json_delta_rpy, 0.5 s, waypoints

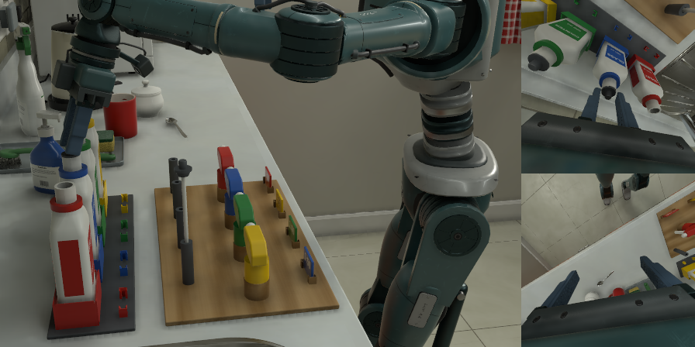R 371 -190 317, 0 0 -100, 0 100 0, 110. L 571 440 220, 27 20 -94, -56 83 1, 28. Base. Camera 166 1354 569, 13 -91 -38, -99 -14 0

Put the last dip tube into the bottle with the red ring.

{"left": {"position": {"x": -14.9, "y": 1.2, "z": 20.7}, "rotation": {"roll": 0.0, "pitch": 0.0, "yaw": 0.2}}}
